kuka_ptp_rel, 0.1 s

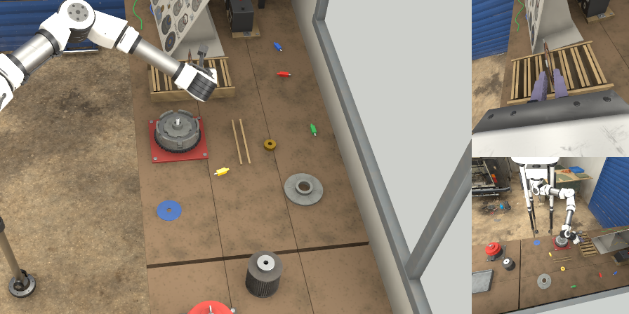R joints -60 97 117 83 127 95 -126, 741 411 897, -12 82 -56, 99 14 0, 14. Torso joints 661. Base. Camera 758 -1023 2274, 6 63 -78, 100 -2 6

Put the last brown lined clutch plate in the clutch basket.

GRIP(0.4)
